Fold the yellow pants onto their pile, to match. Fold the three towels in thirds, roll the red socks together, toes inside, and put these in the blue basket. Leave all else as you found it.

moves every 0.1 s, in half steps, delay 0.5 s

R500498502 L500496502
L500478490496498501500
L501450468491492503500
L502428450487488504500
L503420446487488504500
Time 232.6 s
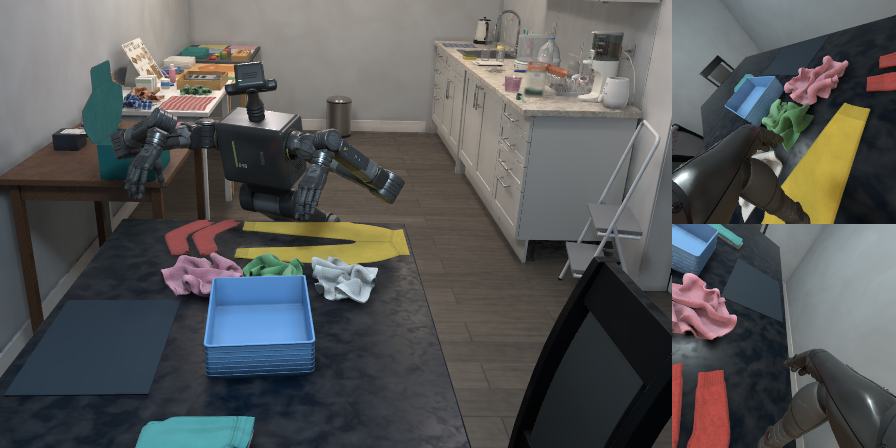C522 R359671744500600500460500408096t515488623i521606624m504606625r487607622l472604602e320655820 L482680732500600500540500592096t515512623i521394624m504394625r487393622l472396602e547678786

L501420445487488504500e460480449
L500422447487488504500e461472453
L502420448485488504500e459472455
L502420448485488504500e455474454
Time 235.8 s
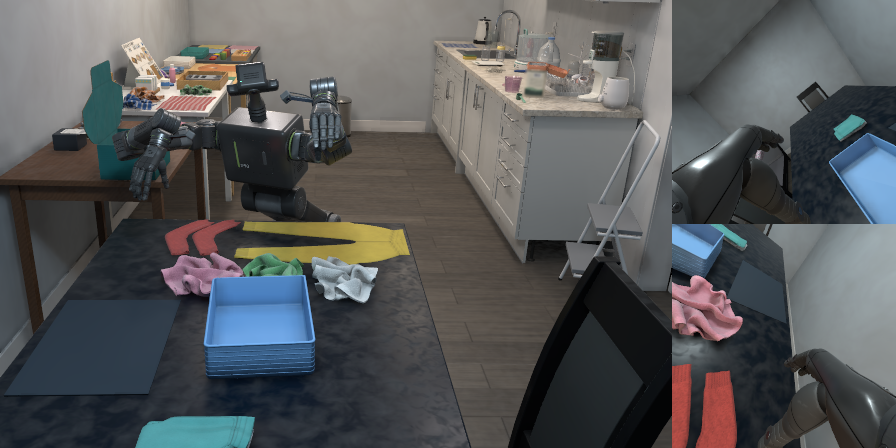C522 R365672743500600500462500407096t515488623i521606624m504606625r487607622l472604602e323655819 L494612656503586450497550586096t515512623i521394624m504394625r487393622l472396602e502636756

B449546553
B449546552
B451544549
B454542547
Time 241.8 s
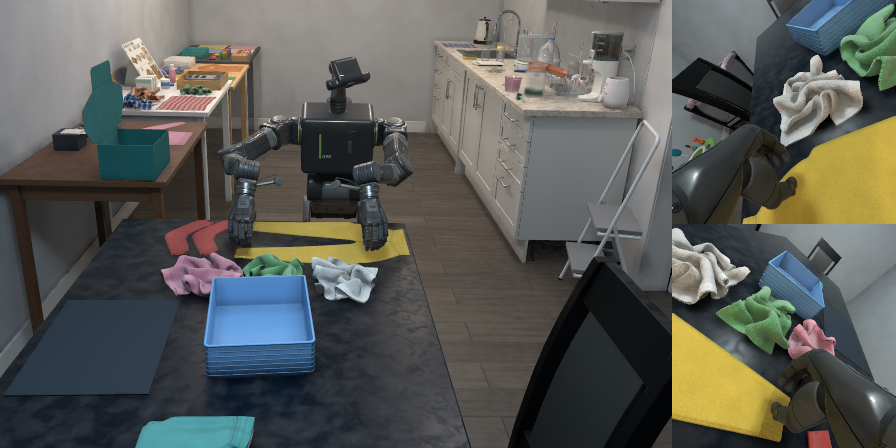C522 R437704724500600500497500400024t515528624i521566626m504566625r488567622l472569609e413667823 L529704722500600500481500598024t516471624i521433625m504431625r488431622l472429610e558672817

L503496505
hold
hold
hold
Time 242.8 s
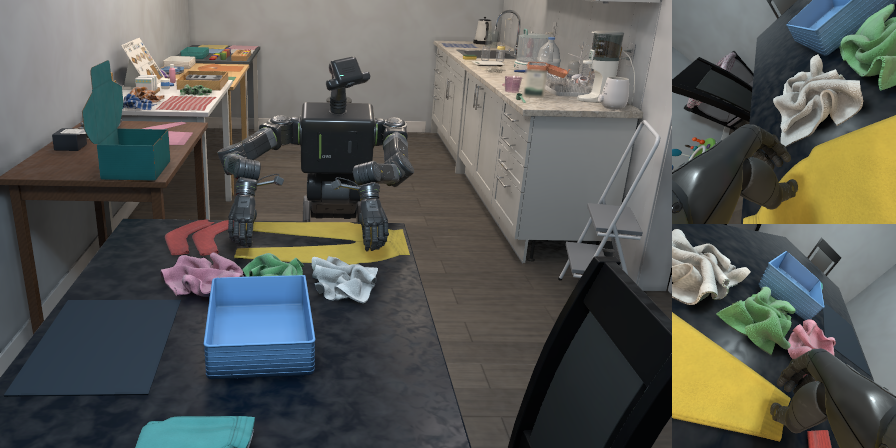C522 R437704724500600500497500400024t515527625i521566626m504566625r488567622l472569609e413667823 L529704722500600500481500598027t515474625i521433626m504432625r488431622l472430610e558672817

R502508502 L503508509
R502508502 L503508509500498500500
R502508502 L503508505
R502510502 L502510502
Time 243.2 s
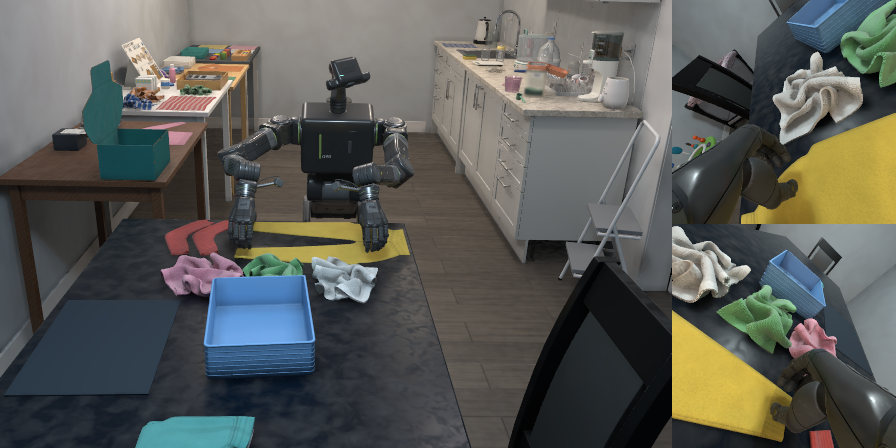C522 R437706724500600500497500400024t515527625i521566626m504566625r488567622l472569609e413668823 L529706723500600500480500598027t515474625i521433626m504432625r488431622l472430610e559674817

R504510503 L502510502
R502510502 L501510504
R501510504 L503510505
R501508504 L501510504
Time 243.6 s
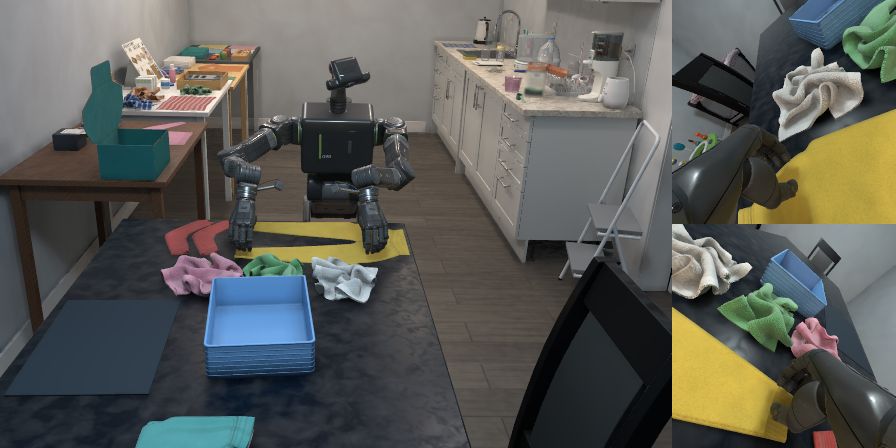C522 R437708724500600499497499400024t515527625i521566626m504566625r488567622l472569609e413669823 L529708724500600500478500598027t515474625i521433626m504432625r488431622l472430610e560676818

R502508502 L502510502
R502508502 L502510502
R502510502 L504510503
R502508502 L502508502
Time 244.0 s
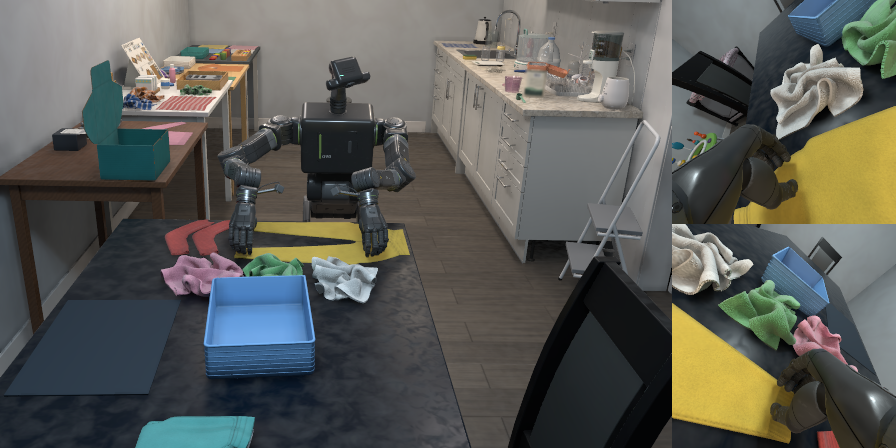C522 R437711724500600499497499400024t515527625i521566626m504566625r488567622l472569609e413670824 L529711724500600500478500597027t515474625i521433626m504432625r488431622l472430610e560677818

R502496502 L502498502i500499500
hold
L502498502t500501500
hold
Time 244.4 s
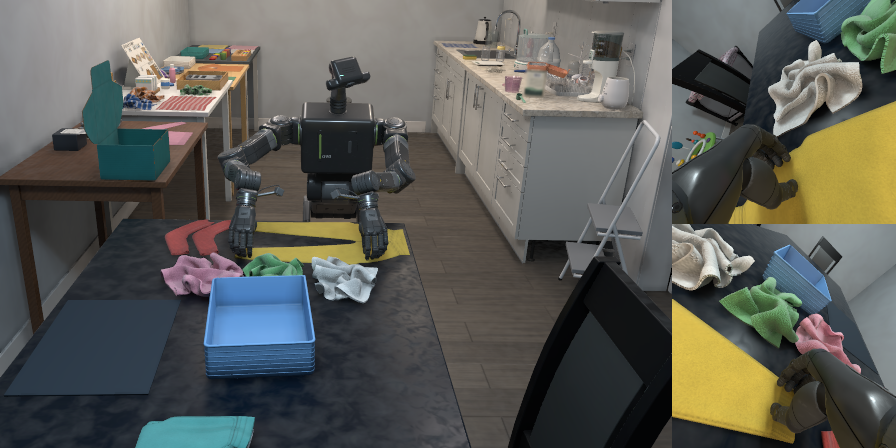C522 R437713724500600499497499400024t515527625i521566626m504566625r488567622l472569609e413671824 L529713724500600500478500597027t515474625i521433626m504432625r488431622l472430610e560679818

hold
hold
Li501499500
R502500502 L504500503
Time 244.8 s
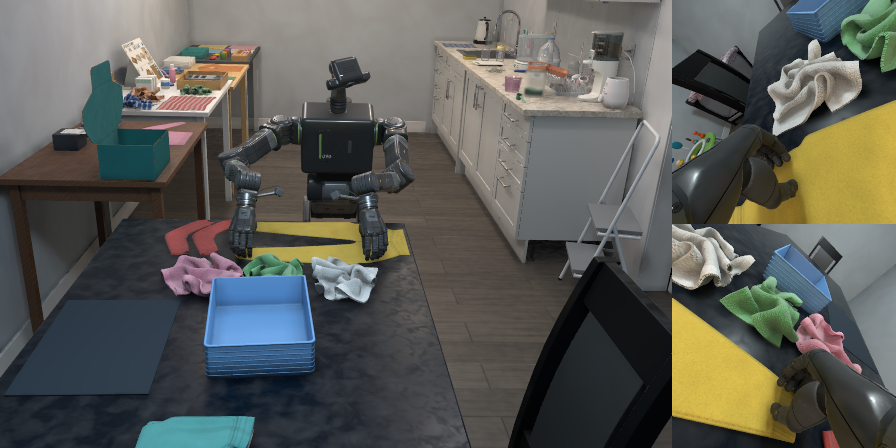C522 R437713724500600499497499400024t515527624i521566626m504566625r488567622l472569609e413672824 L529714724500600500478500597027t515474625i521433625m504432625r488431622l472430610e560679818

R502502502 L504502503
R502504502
R502506502t500502500i500499500m500499500r500498500l500498500 L502504502t500499500i500502500m500501501r500502500l500502500
Rt500505499i500497499r500493500l500493500 Lt500495499i499502500r500506500l500505500
R502506502t501509498i500495499m500498500 L502506502t501490498i499505499m500502500
Rt501510497i500494498m500498499r500495500 Lt501485496i499507498m500503498r500505500l500504500
R502506502t501509498m500498499 Lt501487497m500503499l500503500
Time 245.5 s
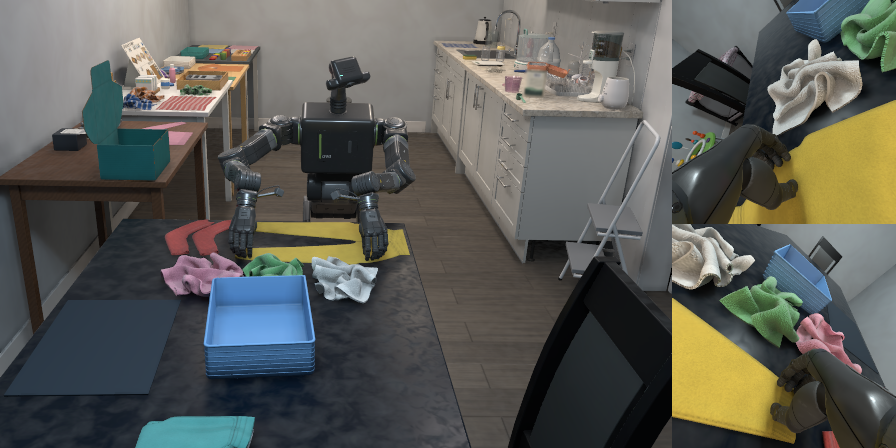C522 R437714724500600499497499400024t515527624i521566626m504566625r488567622l472569609e413672824 L529714724500600500478500597027t515474624i522432625m504432625r488431622l472430610e560679818

Rt501511497i500494499m500497499r500498500l500499500 Lt501488496i500506498m500503499
Rt501511497i500495499m500497500 Lt501491497i500505499m500503500r500501500
R501504504t502515494i499491498m500495499l500499500 L501504504t501489495i500507498m500504499r500502500l500502500
Rt501511496r500498500l500498500 Lt501491497
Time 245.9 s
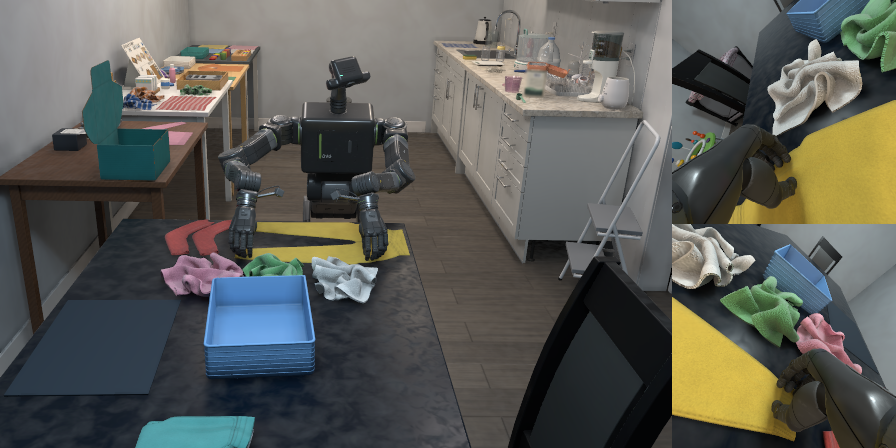C522 R437714724500600499497499400016t515532623i521562625m504564625r488561622l472563609e413672824 L529714724500600499478501597019t516468623i521435625m504434625r488436622l472434610e560679818

R501506504t501507498i499494499m500497500r500498500l500497500 Lt500493498i500506499r500502500l500502500
Rt500503500i500495499r500497500 L502506502t500496499i500505499m500501500
Rt500499501i500496499m500500501l500497500 Lt500498500m500501501r500502500l500502500
Rt500498501i500497499r500497500l500497500 Li500504499r500502500
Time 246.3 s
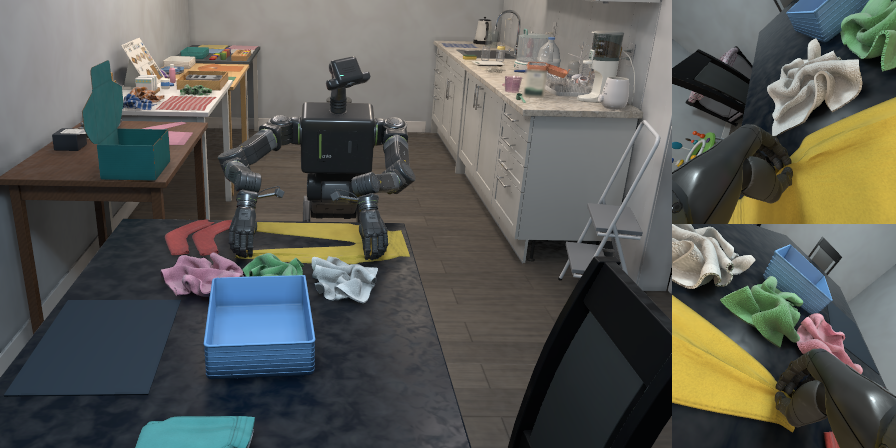C522 R437714724500600499497499400001t516543621i521557624m504561624r488559622l472561609e413672824 L529714724500600499478501597002t517456620i521441623m504438623r488438622l472436610e560679818

R500508502t500497501i500498500 Lt500497499m500501500l501502500
Lt500494498i500506499m500502500r500502500
Rt500503499i500496499m500499500 Lt501487495i500509497m500504499
Rt501507498i500495499m500498500 L501506504t502484492i499511496m500505498
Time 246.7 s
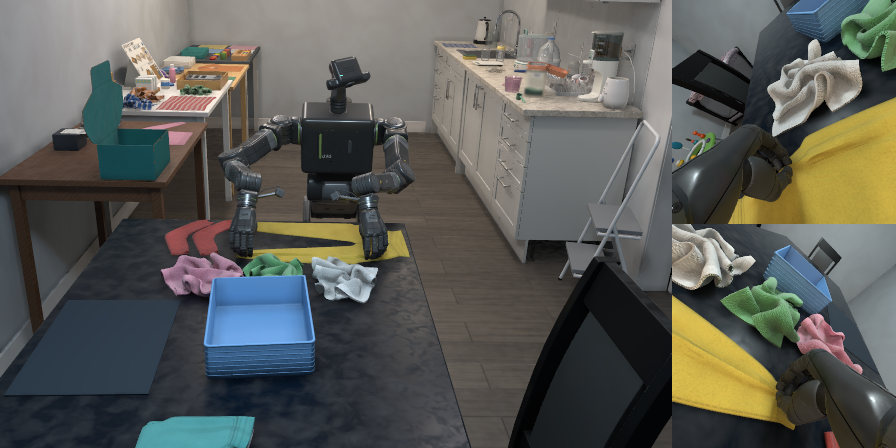C522 R437714724500600499497499400000t516545621i520557624m504558624r488557622l472559609e413672824 L529714724500600499478501597000t516456620i521441624m504440623r488441622l472439610e560679818

Rt502514494i500491497m500496499 Lt502479489i499514494m500506497l500501500
Rt502517492i500489496m500495498r500499500l501499500 Lt502478489i499515495m500506498r500501500
Rt503522489i499486494m500494498r500498500 Lt503478488i500516494l500501500
Rt503520489i499485493 Lm500507498l500501500
R501506504t504520489m500494497l500499500 Lt503476487i499517493r500502500l500502500
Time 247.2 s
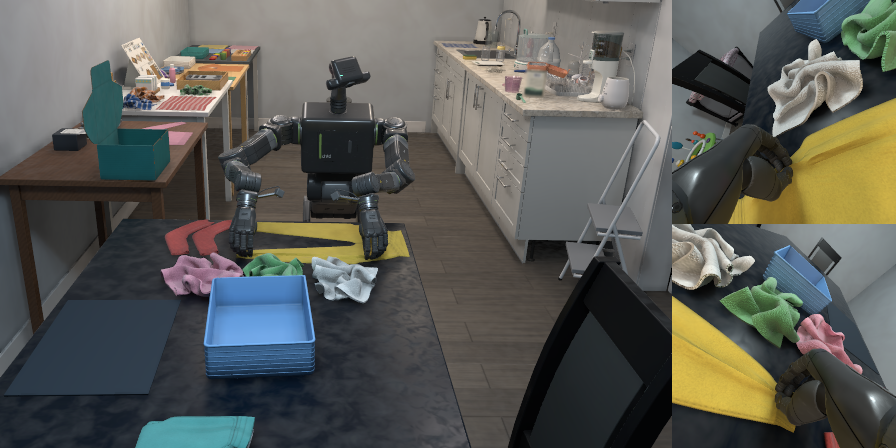C522 R437714724500600498497498400000t516543622i521555624m504557624r488554622l472556609e413672824 L529714724500600499478501597000t517456621i521442624m504442624r488443622l473441610e560679818

Rt504520489i498484493m500493497r500499500l500498500 Lm500507497
Li498518493
Ll500501500
R499508504i498484493r500499500l500499500
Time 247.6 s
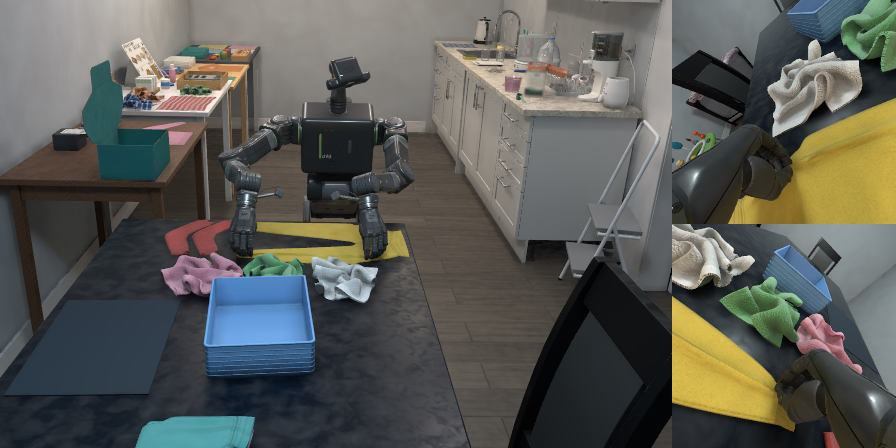C522 R437714724500600498497499400000t515549620i521555624m504554624r488553622l473555609e413672824 L529714724500600499478501597000t517455621i521441625m504442624r488444622l473442610e560679818

Lm501507497r500501500
Lt503475487
Ri501482492 Ll500501500
Li500519493
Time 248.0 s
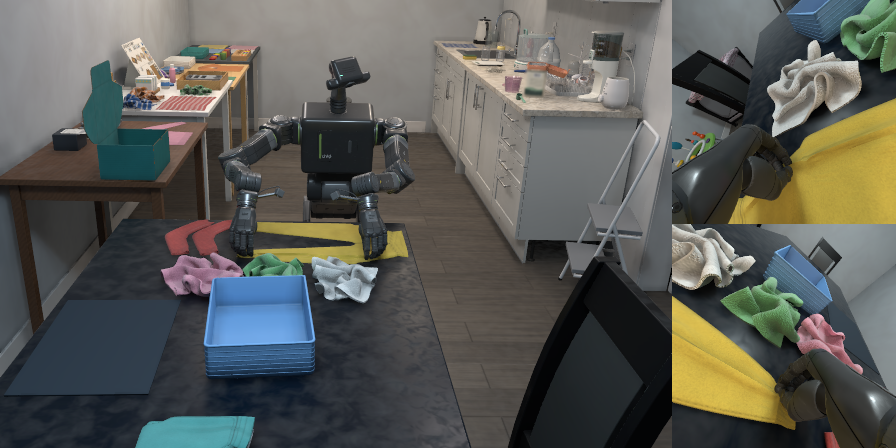C522 R438714724500600499497499400000t514551619i521554624m503554624r488552622l473553609e413672824 L529714724500600499478501598000t516455621i520441625m503444624r488446622l473444610e560679818

R495502503 L503502505
R495490505504502501500 L503488509502500498500
R495476507 L500476512502502498500r500501500l500501500
R498464510502502500500 L502464512502502500500t502476487i496520492m500505498
R499454518 L503454519500504500500t502476487
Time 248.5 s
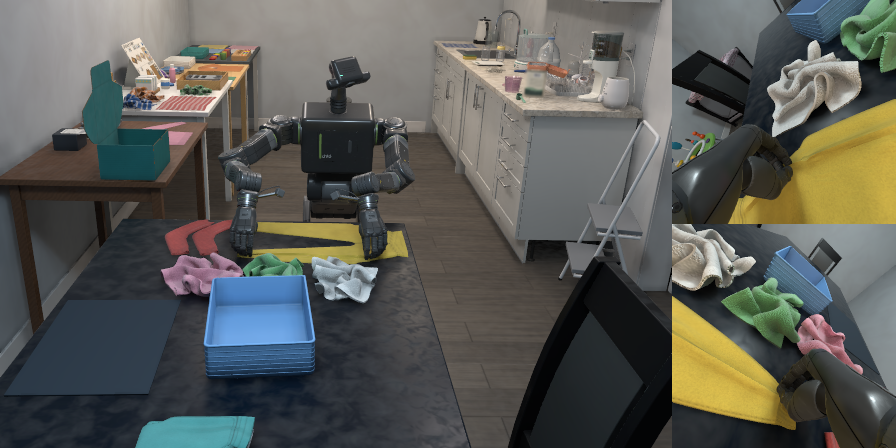C522 R438714724500600499497499400000t513551619i517555625m503554624r488551622l473553609e413672824 L529714724500600499478501598000t516455621i520441625m504444624r488447622l472445610e560679818

R502448527498498502500 L501448529498506500500r500501500
R501444533494498501500 L500446538494506499500i497521491m501506498l500501500
R502442535492498501500 L501444541494506499500t503476487r500501500
R501446543492498501500 L501448547492508499500
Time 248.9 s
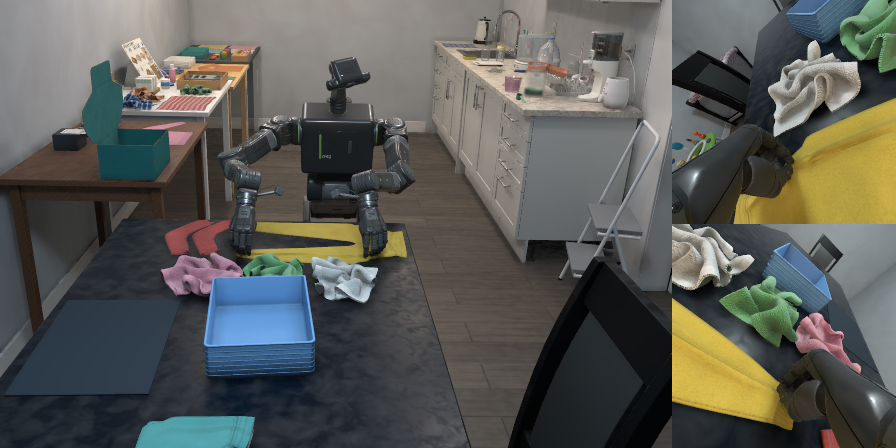C522 R437712724500600501496501400000t513551619i517556625m503554624r488551622l473553609e413671824 L529712725501600500478500598000t518453621i524441626m504446623r488447622l472446610e561679818

R501456555492496501500 L501456557490510498500
R499464567490494500500 L501464567490510498500i504522491m501506497r500501500
R500468573488494500500 L501468571490510498500
R502474561490496498500 L500474561490508500500e537516512
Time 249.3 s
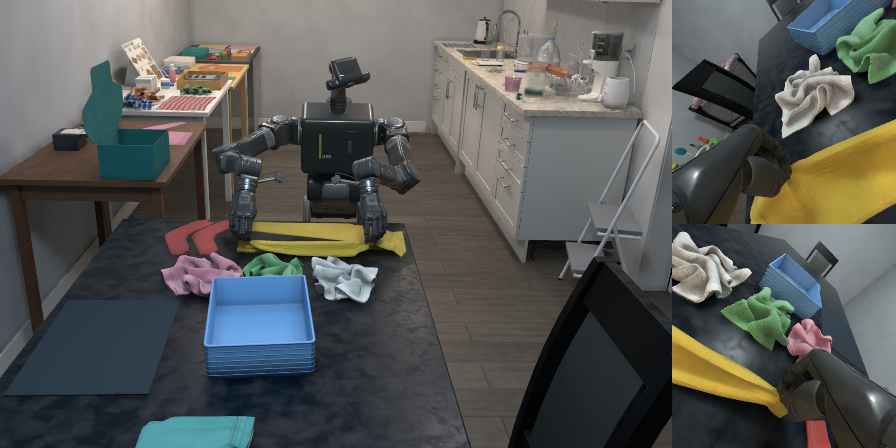C522 R437702729499600498497498400000t513551619i517556625m503554624r488551622l473552609e408668826 L529701731501600497482503598000t515453621i517440626m503447623r488448622l472446610e565680818

R502484535496498499500 L500486535e521506507
L502496511500502500500e506500501
hold
hold
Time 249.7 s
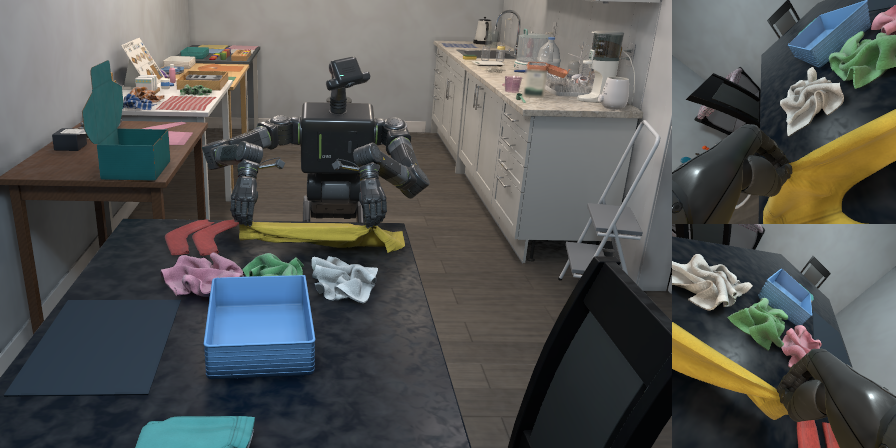C522 R437693740499600490500490400000t513551619i517556625m503553624r488551622l473552609e398666833 L529693742502600490488510599000t517452621i516441626m504447624r488449622l472447610e573684820

hold
hold
L502496502
hold
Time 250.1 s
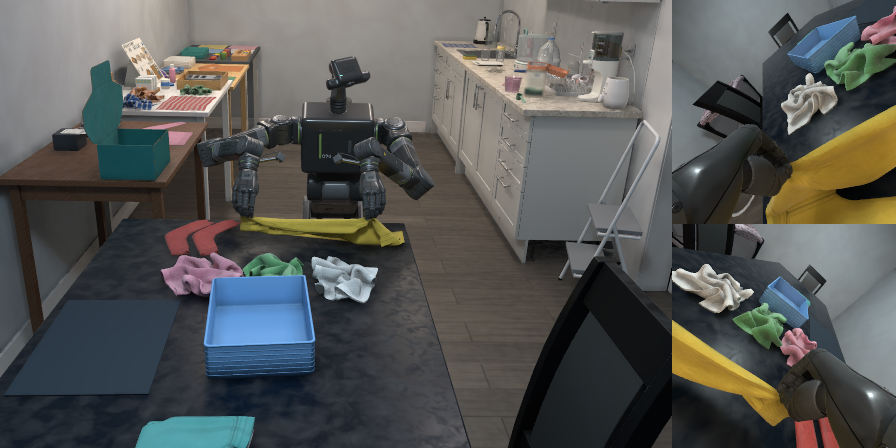C522 R437691746499599487501487401000t513551619i517556625m503553624r488551622l473552609e392666839 L529691748502599487491513599000t517452621i516440626m504447624r488449622l472447610e578686822

hold
R502496502
hold
R502496502
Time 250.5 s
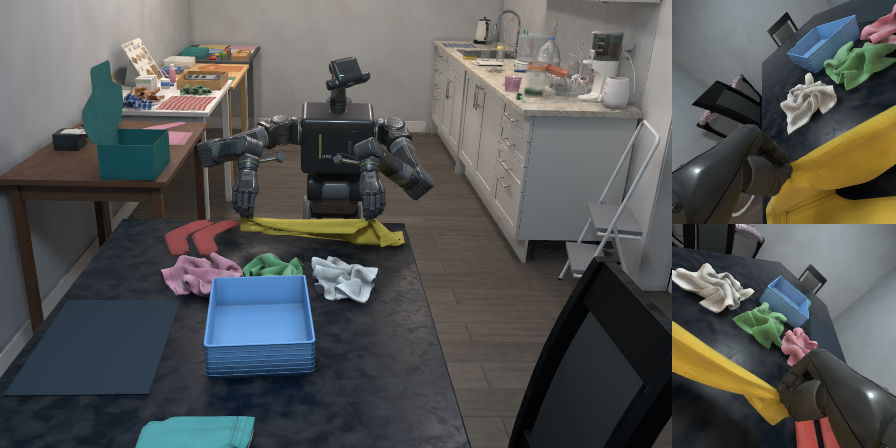C522 R437690746500599487501487401000t513551619i517556625m503553624r488551622l473552609e392666839 L529690748502599487491513599000t517452621i516440626m504447624r488449622l472447610e578686822

hold
hold
hold
hold
hold
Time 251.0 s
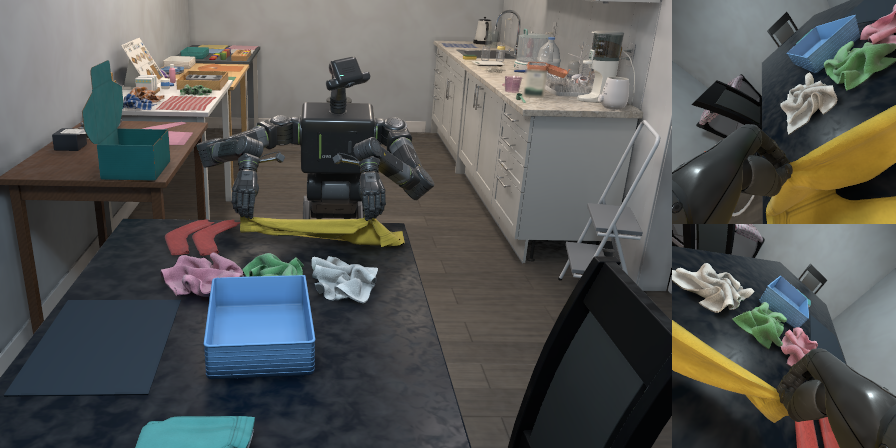C522 R437690746500599487501487401000t513551619i517556625m503553624r488551622l473552609e392666839 L529690748502599487491513599000t517452621i516440626m504447624r488449622l472447610e578686822

hold
hold
R501512531490498500500 L501506529490504500500
R501528557480496499500 L501516557480508501500
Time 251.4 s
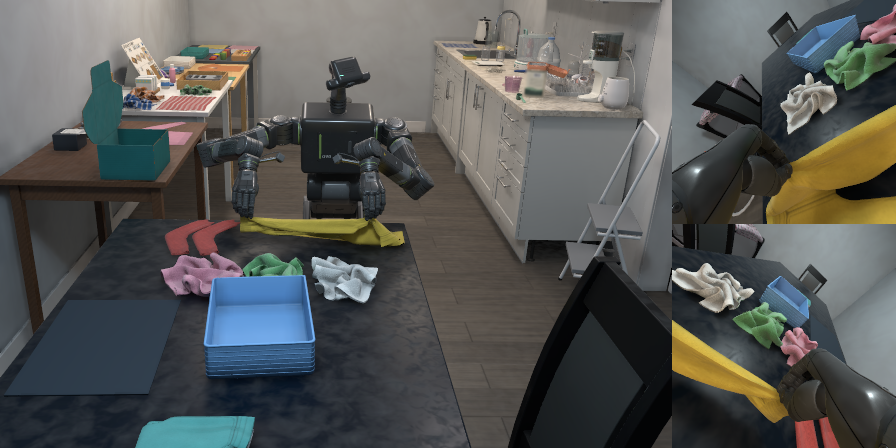C522 R437690746500599487501487401000t513551619i517556625m503553624r488551622l473552609e392666839 L529690748502599487491513599000t517452621i516440626m504447624r488449622l472447610e578686822

R500538575476496498500 L502524577476510500500
R502536573476496498500 L502522575476510500500
R503542571476498500500 L503534567476510500500
R502546565476498500500 L503542559476510500500
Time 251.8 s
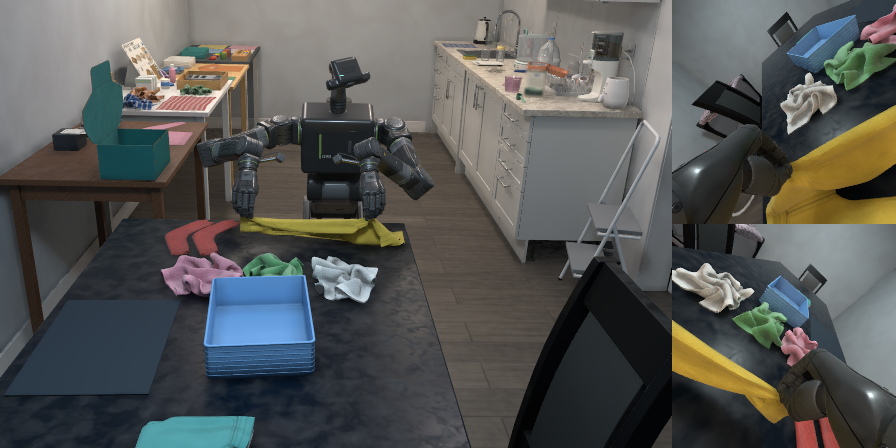C522 R437691746500599487501487401000t513551619i517556625m503553624r488551622l473552609e392666839 L529690748502599487491513599000t517452621i516440626m504447624r488449622l472447610e578686822

R500548563476498498500 L501546557476510500500
R501544559478496498500 L501542555478510500500e546540556
R503530545484496499500t507519490m501494498r500499500e486520546 L501530541484508501500
R503516529490498500500t503490505i504499500m501501502r500498500l500498500e495528532 L502518525492506501500
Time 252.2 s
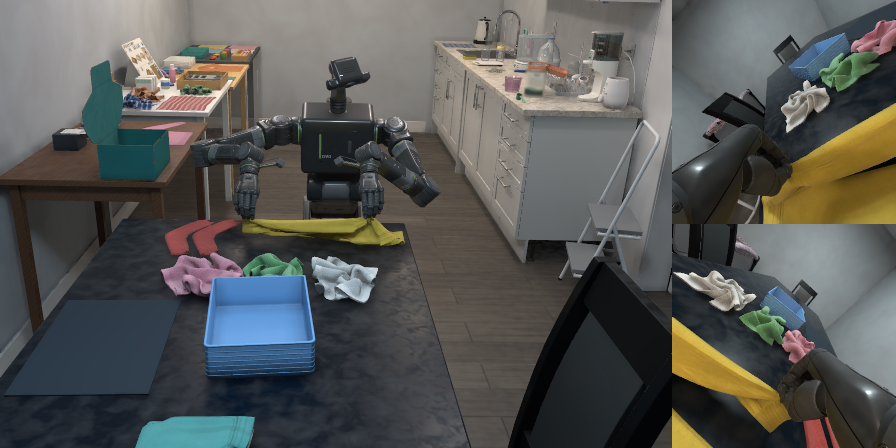C522 R436697758501596473503473404000t513551619i517556625m503553624r488551622l473552609e382671852 L529694760501596472497528596000t518452621i516440626m504447624r488449622l472447610e586697829

Rt503493506i504497501m501498502r499500500e500522514 L501508508
R501500504i503496500r500501500l500501500
R500496500500500500500t501495503i500494500m500497500
Rt501508497i499491497m500495498
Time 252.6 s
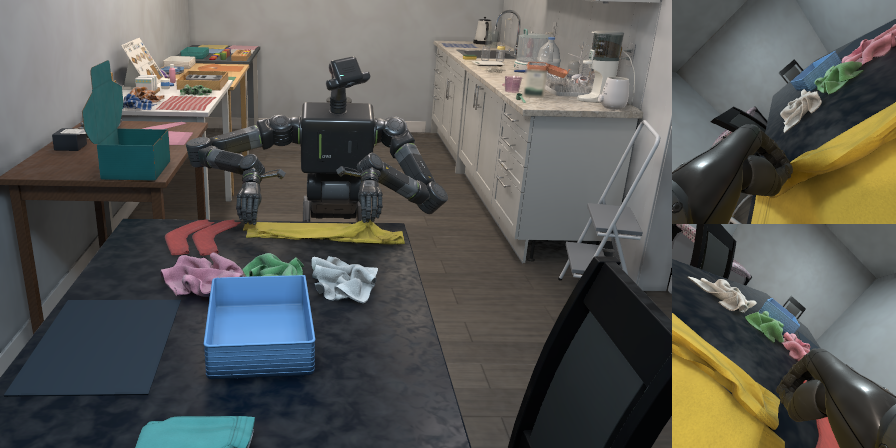C522 R436706770502590457504457410000t512551619i517555625m503553623r488551622l473552609e375674866 L528703771498590456504544590000t518452621i516440626m504448624r488450622l472447610e595707841

Rt501502499i500496499m500498499
Rt501501499 L502498502
hold
Rt501502499
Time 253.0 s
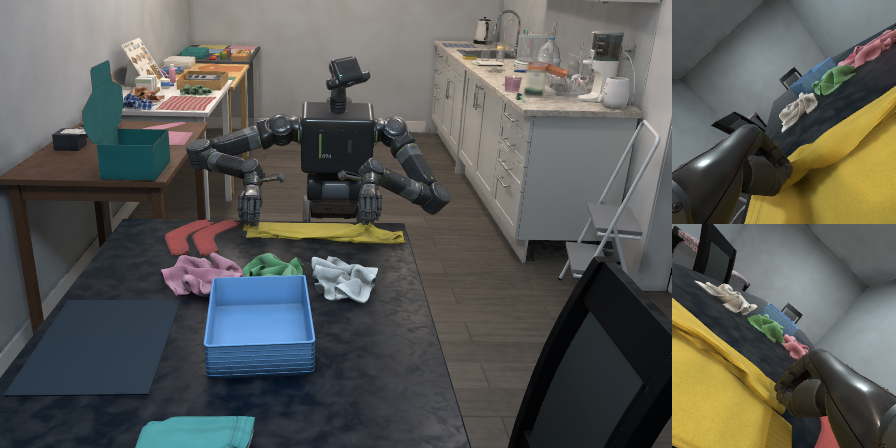C522 R437709773503588453505453412000t515546624i521556626m504552626r487550622l472551609e374678870 L528706773497588453506547588000t518452621i516440626m504448624r488450622l472447610e598709844

hold
hold
hold
hold
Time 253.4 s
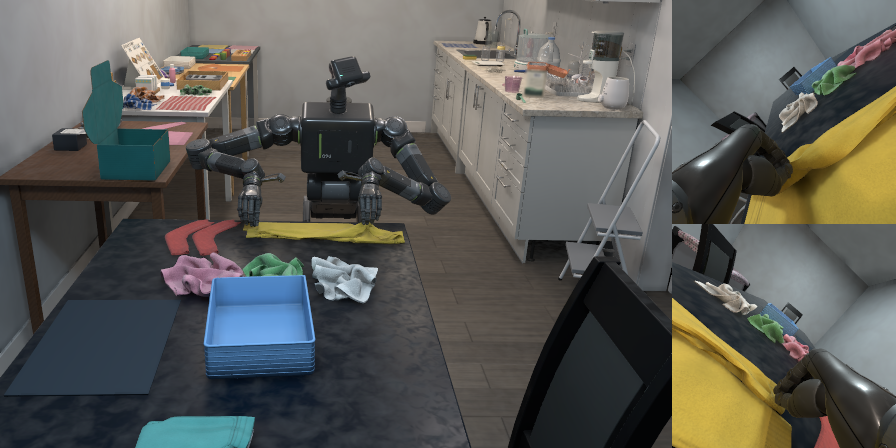C522 R437709773503588453505453412000t514542624i521551626m504550625r488551622l472553609e374678870 L528706773497588453506547588000t518452621i516440626m504448624r488450622l472447610e598708844

Rt500503499
hold
hold
hold
Ri500501500
hold
hold
hold
hold
Rt500502499
hold
hold
Rt500503499
hold
hold
hold
Ri501501500
hold
hold
Ri500502500
Ri500502500
Ri500502500
hold
hold
hold
hold
hold
hold
hold
Rt500502499
hold
hold
Rt500503499i500501500
Rt500504499
hold
hold
hold
Rt500503499
Ri500502500
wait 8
Ri501502500
Ri501502500
Ri501502500
Rt500502499
R502494502i501505501 L502494498
R498478500506500501500t500500499i501504501m500501500r500502500l500501500 L501476480506498499500
R494462497512500502500t500498500i501505500m500502500l500502500 L500456460514496498500
R491452494514502500500t500490500i500505499m500508500r500508500l500507500 L500442447520496499500
R491452494514502500500t500496500i500505500m500504500r500503500l500503500 L503444446520496499500
R490452488512500500500t500492500i500510499m500508500r500507500l500506500 L503460444514496500500
R488452484512500502500t501498500i499507500m500503500r500503500 L502476439510496500500
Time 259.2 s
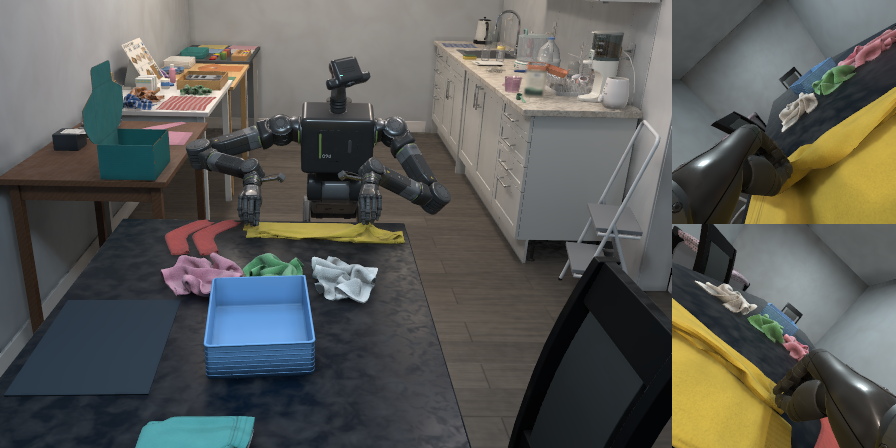C522 R437708773503588453505453412000t514542624i522551626m504550625r488551622l472553609e374677870 L528705773497589454506547588000t518452621i516440626m504448624r488450622l472447610e598708844

R487454482510500502500t501493500i499510500m500508500r500508500l500507500 L502488436508496501500t502477487
R485454479510500502500t501497500i499504500m500504500r500504500 L503486434506494501500e472466471
R485456479510500500500t500493500i500507500m500508500r500507500l500508500 L504490436506494499500
R487454480510500500500t500497501i500503500m500504500r500504500l500504500 L502490436506494499500
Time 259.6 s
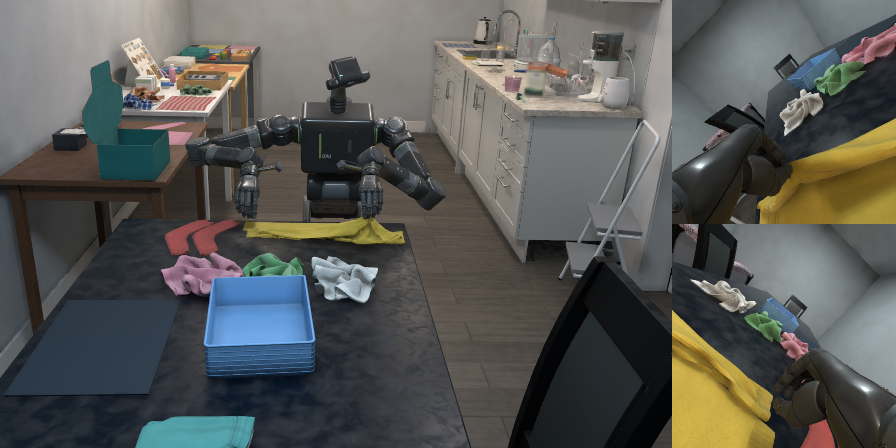C522 R434700772502592462504462408005t514535624i522555625m504556625r488557622l472558609e374674868 L528695762499594466503535594000t518452621i516441626m504448624r488450622l472447610e592700834

R485454477508500501500t500496501i500504500m500505500r500505500l500505500 L502504438506496501500
R486454475508500501500r500503500l500503500 L502516439506496501500
R486456475510500502500t501498500m500502500l500503500 L503526442504494501500
R485454477510500500500t501498500i500502500m500502500r500502500l500502500 L503526444504494501500
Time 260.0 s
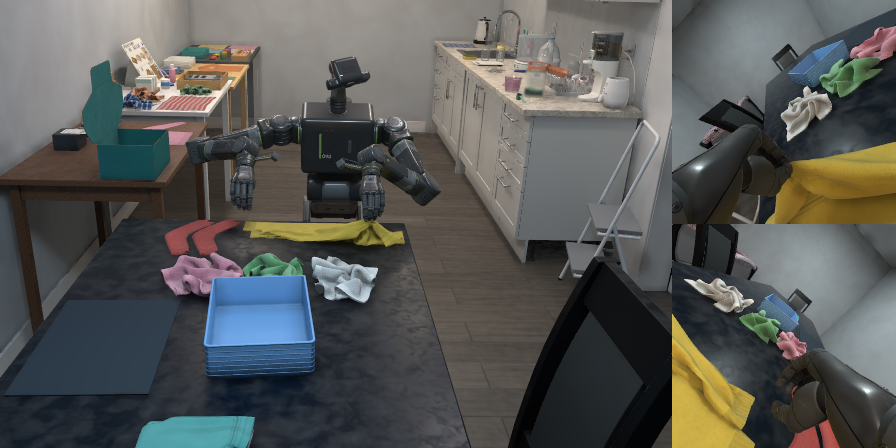C522 R431691768501595469505469405019t515530624i521564625m504563625r488563622l472565609e376672863 L529693749500596471500529596000t518451621i516440626m504448624r488450622l472447610e586694828

R486454475510500500500l500502500 L503526442502494500500
R486454475508500501500t500499500 L502526448502496500500
R490458476508500501500 L501530472
R489458478506500501500 L502532498
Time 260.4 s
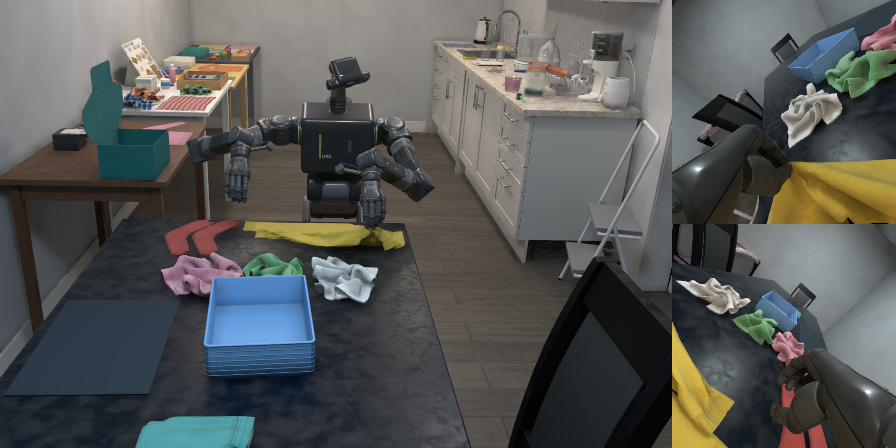C522 R428683763501597475505475403027t514526624i521568625m504568625r488569622l472570609e378669857 L529695737501597477497523597000t518451621i516440626m504448624r488450622l472447610e579688823

R489460478504500501500 L502536514
R489460478504500501500 L503532519
R491464480 L500528522
R490470486 L502522525e515516510
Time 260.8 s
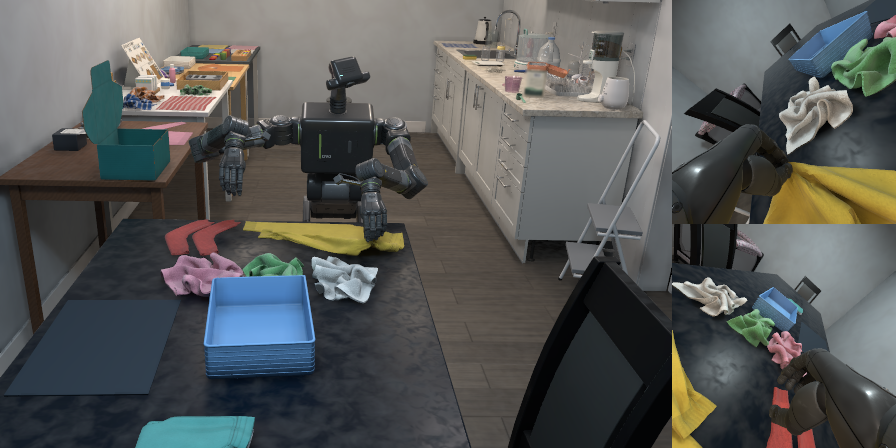C522 R425675758501598482505482402031t515524624i521570625m504570625r488570622l472572609e382666850 L529701725502598479494521598000t518451621i516440626m504448624r488450622l472447610e572685821

R489472490 L502520527e515516510
R489472492 L502516527e513516510
R495482495 L501510518502500500500
hold
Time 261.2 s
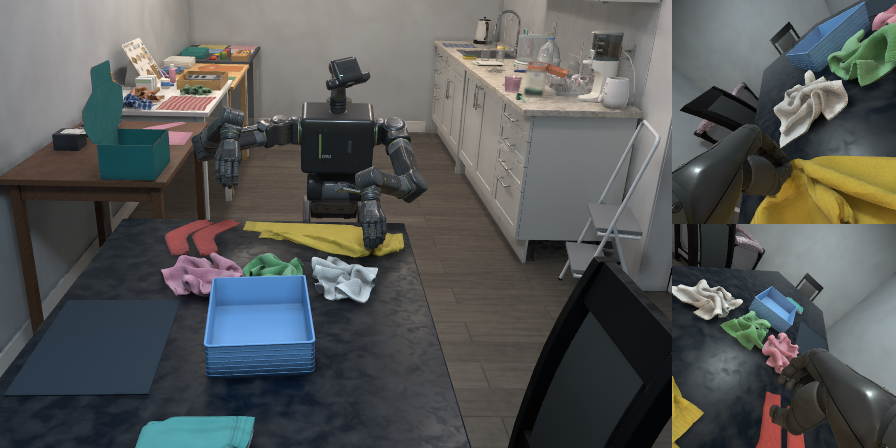C522 R422667754501599486505486401031t515524624i521570625m504570625r488570622l472572609e386662844 L529708727501598479494521597000t518451621i516440626m504448624r488450622l472447610e572689822

L502498502
R502498502
hold
hold
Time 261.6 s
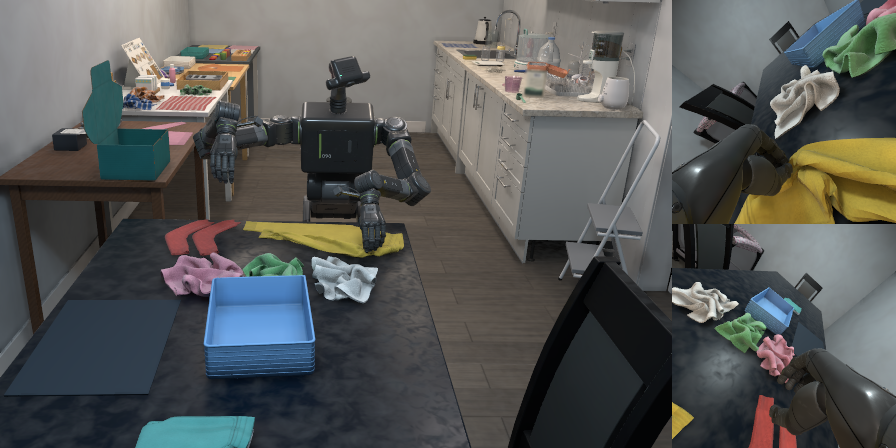C522 R420662751501599486505486401031t515524624i521570625m504570625r488570622l472572609e388659842 L529712732502598478494522597000t518451621i516440626m504448624r488450622l472447610e576693825

hold
R502498500 L502500500
hold
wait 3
Lt500485492i504519493m500503498r499498500l500499500
